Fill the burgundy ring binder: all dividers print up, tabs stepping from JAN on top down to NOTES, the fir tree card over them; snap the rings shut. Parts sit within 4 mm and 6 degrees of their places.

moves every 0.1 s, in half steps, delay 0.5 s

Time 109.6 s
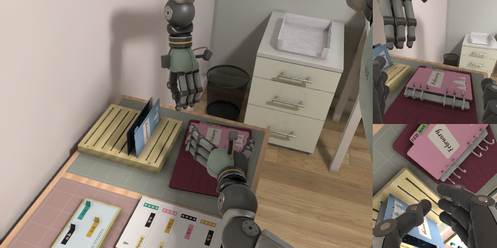C540 R502655461509595471564472428008t500486645i523512647m500512647r477512647e560566515 L530660430494516599600508505126t500576645i523426647m500426647r477426647e594660316

R468500483516468509500
R477504486518468511500
R486508491514470509500
R493508493510478508500
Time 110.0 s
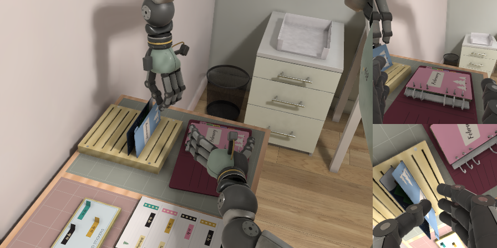C540 R491652456508598484581485444008t500486645i523512647m500512647r477512647e548559501 L530660430494516599600508505126t500576645i523426647m500426647r477426647e593660316

R497506497507486505500
hold
hold
hold
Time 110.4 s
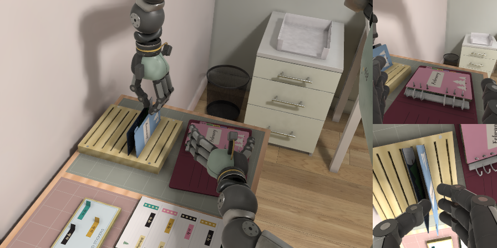C540 R484653454503600498594497466008t500486645i523512647m500512647r477512647e542556493 L530660430494516599600508505126t500576645i523426647m500426647r477426647e593660316

hold
hold
R503498500
hold
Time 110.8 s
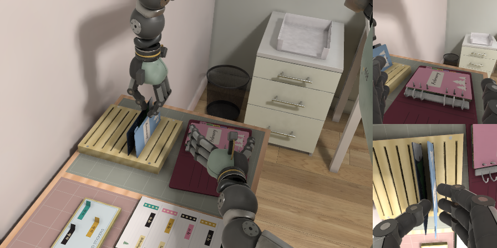C540 R484654454501600500595499470008t500486645i523512647m500512647r477512647e541556491 L530660430494516599600508505126t500576645i523426647m500426647r477426647e593660316

R503498500
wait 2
R500510500
R499522501
R500528500
R501526499
R501520499
R503512500
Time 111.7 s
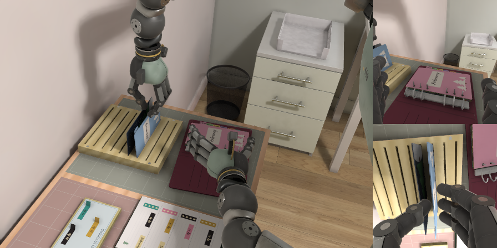C540 R484655454501600500595499470008t500486645i523512647m500512647r477512647e541557491 L530660430494516599600508505126t500576645i523426647m500426647r477426647e593660316

R503504500
R503500500
hold
hold
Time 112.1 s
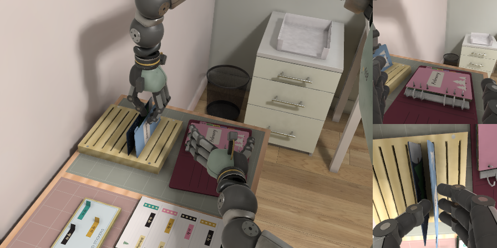C540 R484661454501600500595499470008t500486645i523512647m500512647r477512647e540560491 L530660430494516599600508505126t500576645i523426647m500426647r477426647e593660316

Rt500503501i500496500m500496500r500495500
Rt500504501i500495500m500495500r500494500
Rt500505500i500495500m500494500r500494500
Rt500506500i500495500m500495500r500495500
R501490499t500504498i500498499m500498499r500497499
R501474499t500509495i500496497m500496497r500495497
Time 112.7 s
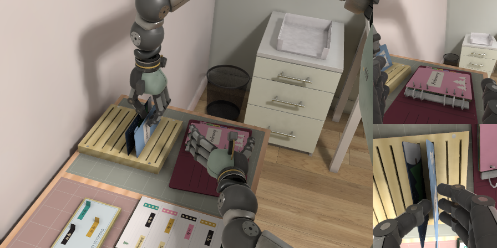C540 R484662454501600500595499470005t500487645i523510647m500510647r477510647e540561491 L530660430494516599600508505126t500576645i523426647m500426647r477426647e593660316

R503448500t500515492i500493496m500493496r500492495
R503418497t500515492m500492496r500492496e511446498
R503402497i500493497e515426489
R503400497e516428485
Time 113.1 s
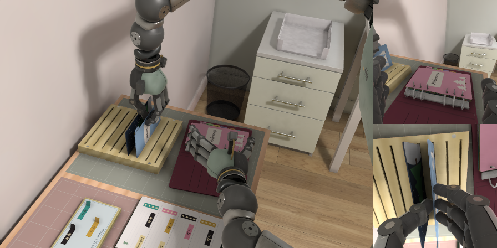C540 R484661454501600500595499470000t500490646i523507647m500507647r477507648e540560491 L530660430494516599600508505126t500576645i523426647m500426647r477426647e593660316

R503426497e514446485
R501464499
hold
hold
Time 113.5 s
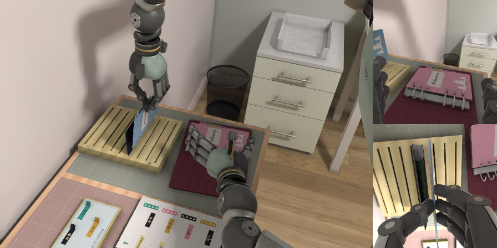C540 R484645454501600500595499470000t500492644i523507646m500506646r477506646e543549491 L530660430494516599600508505126t500576645i523426647m500426647r477426647e594659316

hold
hold
R504494499493506498500
R505492503486514494500
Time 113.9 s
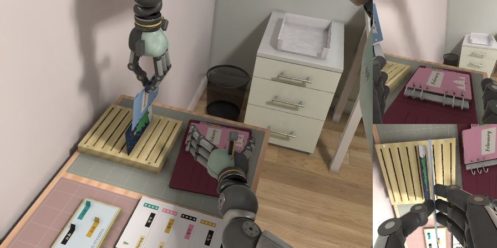C540 R484635454501600500595499470000t500492644i523507646m500506646r477506646e545542489 L530660430494516599600508505126t500576645i523426647m500426647r477426647e593660316

R510494508481520488500
R511496509479522486500
R515498511478524488500
R522500512477524486500
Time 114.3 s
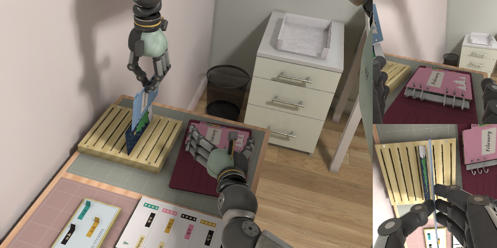C540 R484635454503600497594496467000t500492644i523507646m500506646r477506646e545542490 L530660430494516599600508505126t500576645i523426647m500426647r477426647e594660316

R526504514477524486500
R529506517477524486500
R533510519478524488500
R536514519477526486500
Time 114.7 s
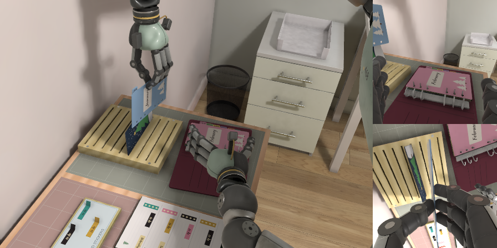C540 R486635455510598482588483455000t500492644i523507646m500506646r477506646e547546496 L530660430494516599600508505126t500576645i523426647m500426647r477426647e594660316

R539516519477524486500
R541518519477524486500
R544520519477524486500
R546522518477524486500
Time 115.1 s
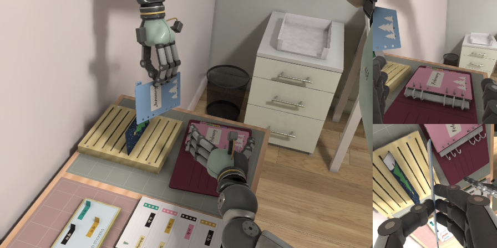C540 R492636459514592463575466444000t500492644i523507646m500506646r477506646e553553506 L530660430494516599600508505126t500576645i523426647m500426647r477426647e594660316

R546524518477524486500
R547526519478526488500
R549528518478524488500
R549530515477524486500
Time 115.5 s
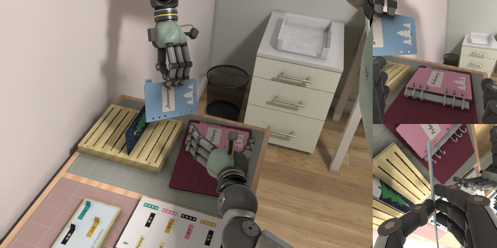C540 R501640463515582445560448439000t500492644i523507646m500506646r477506646e563562517 L530660430494516599600508505126t500576645i523426647m500426647r477426647e594660316

R549532512477524486500
R549534512477524486500
R548534511477526486500
R546534510478526488500
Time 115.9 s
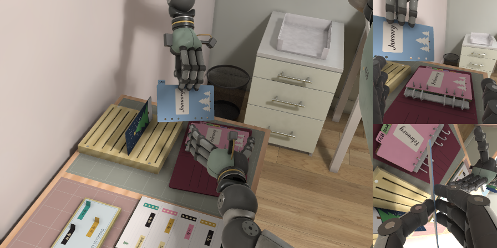C540 R511646467511570429542432440000t500492644i523507646m500506646r477506646e577572526 L530660430494516599600508505126t500576645i523426647m500426647r477426647e593660316

R548536505477524486500
R545536502477524486500
R541536498477524486500
R537534496478524488500
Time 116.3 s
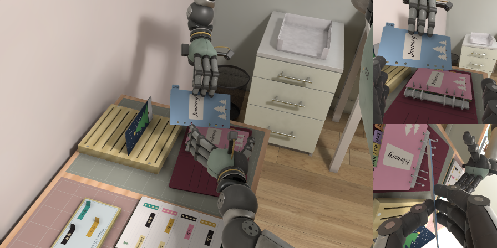C540 R522654470502553415520417448000t500492644i523507646m500506646r477506646e591580531 L530660430494516599600508505126t500576645i523426647m500426647r477426647e593660316

R533530497482522489500
R527522497486518491500
R514510495492510497500
R504502496497502500500
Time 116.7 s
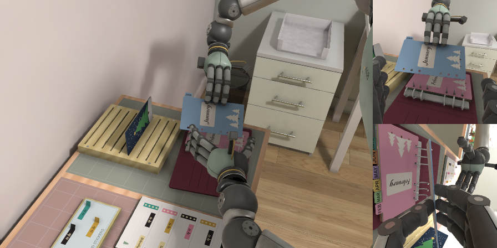C540 R530661470492540409505409460000t500492644i523507646m500506646r477506646e604586533 L530660430494516599600508505126t500576645i523426647m500426647r477426647e593660316

hold
hold
hold
hold
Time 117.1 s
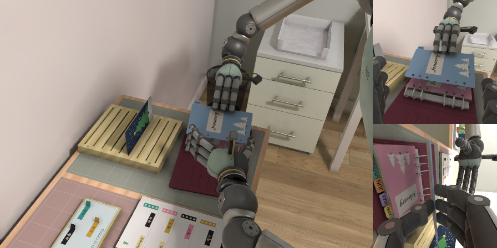C540 R535666470482530406494405470000t500492644i523507646m500506646r477506646e611588534 L530660430494516599600508505126t500576645i523426647m500426647r477426647e593660316

hold
R500500497
hold
R502498496
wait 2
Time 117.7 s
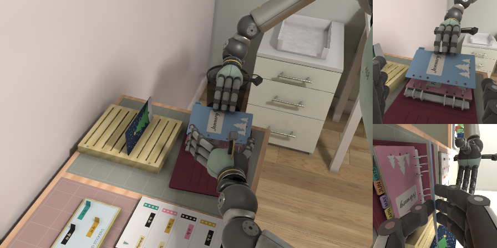C540 R535666470483531406494405470000t500492644i523507646m500506646r477506646e611588534 L530660430494516599600508505126t500576645i523426647m500426647r477426647e593660316

R500504497503500500500
R499510496
R500514494506500500500t500513494i500492497r500492497
R500514494506498500500
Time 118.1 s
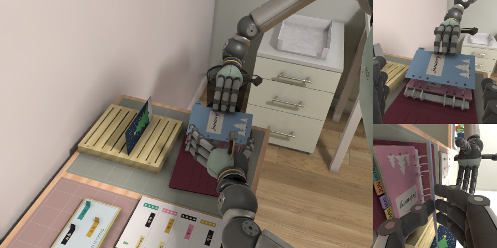C540 R535666469483531406494405470000t500492644i523507646m500506646r477506646e611588533 L530660430494516599600508505126t500576645i523426647m500426647r477426647e593660316

R502512496
R503512497
R503512497e490498498
R500510497e490498498
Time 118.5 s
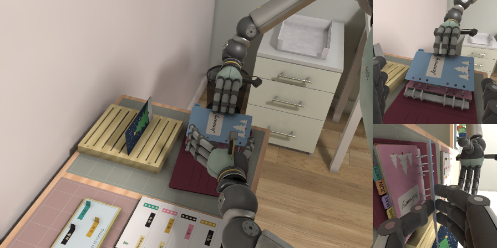C540 R535669469483533407494406467000t500492644i523506646m500506646r477506646e610589533 L530660430494516599600508505126t500576645i523426647m500426647r477426647e593660316

hold
hold
hold
Rt500507497i500496498m500496498r500496498
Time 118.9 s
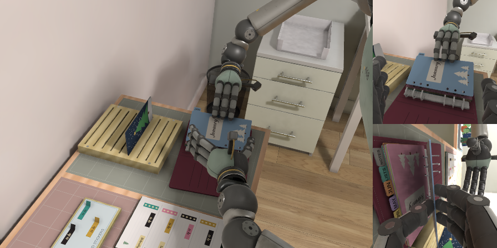C540 R535672469483534407495406467000t500492644i523506646m500506646r477506646e608589533 L530660430494516599600508505126t500576645i523426647m500426647r477426647e593659316

Rt500501500i500499500m500499500r500499500
Rt500499500i500501500m500501500r500501500
hold
Rt500499500i500501500m500501500r500501500
Ri500501500m500501500r500501500
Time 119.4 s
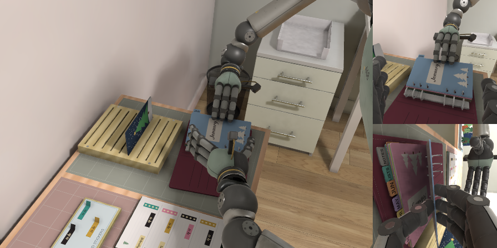C540 R535672469483534407495406467000t500490645i523508647m500507646r477507647e607590533 L530660430494516599600508505126t500576645i523426647m500426647r477426647e593660316

Rt500497500i500503500m500503500r500503500
Rt500497499
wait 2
R501500499504500499500
R501504499511502498500
R501510499520502495500
R503514497529502493500
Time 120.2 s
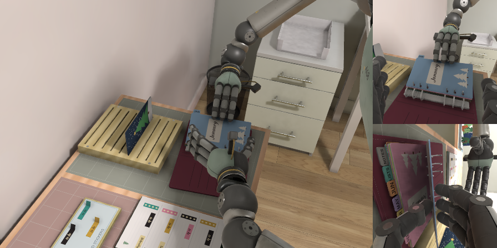C540 R535672469483534407495406467005t500488644i523510646m500510646r477510647e607590533 L530660430494516599600508505126t500576645i523426647m500426647r477426647e593660316

R503514500536500492500
R503510506537500493500
R504504510537500493500
R504496513536498495500
